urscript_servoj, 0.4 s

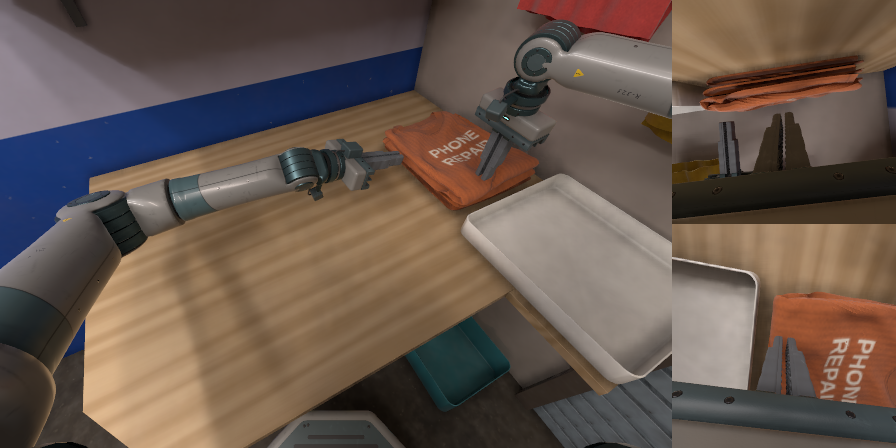R joints 96 50 -95 97 -92 88 -72, 650 -338 908, 9 -5 -99, 87 48 5, 6. L joints 65 23 -79 96 38 -20 29, 708 -144 902, 47 -84 -26, 87 49 1, 5. Torso joints 625. Base. Head 0 50. Camera 133 -1 1345, 64 0 -77, 0 -100 0
servoj([1.6755, 0.8758, -1.6507, 1.6959, -1.6064, 1.5350, -1.2519]) # right
rq_move(243) # right
servoj([1.1258, 0.4101, -1.3868, 1.6807, 0.6669, -0.3403, 0.5082]) # left
rq_move(245) # left
set_torso([0.625])
set_base([0.000, 0.000, 0.0000])
set_head([0.0000, 0.8726])

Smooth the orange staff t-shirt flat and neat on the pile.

servoj([1.6786, 0.8750, -1.6503, 1.6675, -1.6073, 1.5428, -1.2821]) # right
rq_move(239) # right
rq_move(240) # left
set_base([0.000, 0.000, 0.0001])
